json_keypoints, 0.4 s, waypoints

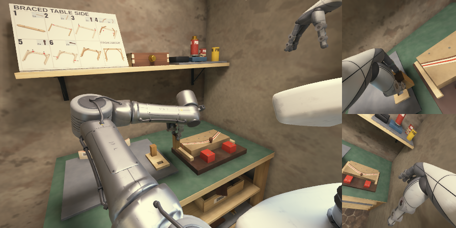R 469 -323 560, 0 0 -100, 100 0 0, 104, tips 9 -10 133, 25 112 135, 7 113 135, -11 113 131. L 660 111 167, 2 1 -100, -95 -32 -2, 9, tips 16 -33 134, 17 -68 135, 7 -48 68, -11 -45 61. Base. Camera -45 267 525, 93 -18 -32, -20 -98 -3
{"right": {"points": [469.4, -323.0, 679.7, 407.3, -322.8, 559.9, 531.0, -322.8, 559.6], "thumb": [8.8, -10.0, 133.1], "index": [24.9, 112.3, 134.9], "middle": [6.5, 112.7, 135.3], "ring": [-11.4, 113.1, 131.3]}, "left": {"points": [657.3, 110.1, 286.8, 646.0, 106.7, 166.5, 673.3, 116.0, 167.2], "thumb": [15.7, -33.0, 133.7], "index": [16.8, -68.5, 135.2], "middle": [7.5, -47.7, 68.5], "ring": [-10.6, -45.3, 60.7]}, "base": [0.0, 0.0, 0.000]}

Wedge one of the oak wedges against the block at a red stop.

{"right": {"points": [469.1, -323.0, 679.7, 407.1, -323.0, 559.8, 530.8, -322.9, 559.6], "thumb": [8.8, -9.9, 133.1]}, "left": {"points": [656.3, 10.8, 287.1, 647.1, 7.5, 167.1, 666.0, 13.9, 167.1], "thumb": [20.5, -74.7, 112.9], "index": [24.9, -27.9, 113.3], "middle": [7.4, -47.9, 68.1], "ring": [-11.6, -47.1, 60.0]}, "base": [0.1, 0.0, 0.000]}
